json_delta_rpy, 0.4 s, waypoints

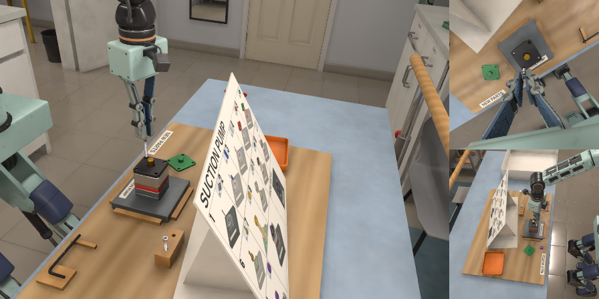R 457 17 180, 0 1 -100, -34 -94 -1, 8. Base. Camera 778 -587 569, -20 82 -54, 96 27 6

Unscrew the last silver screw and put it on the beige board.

{"arm": {"position": {"x": 31.1, "y": -35.7, "z": 23.1}, "rotation": {"roll": 0.2, "pitch": 0.3, "yaw": -28.6}, "grip": 0.00}}
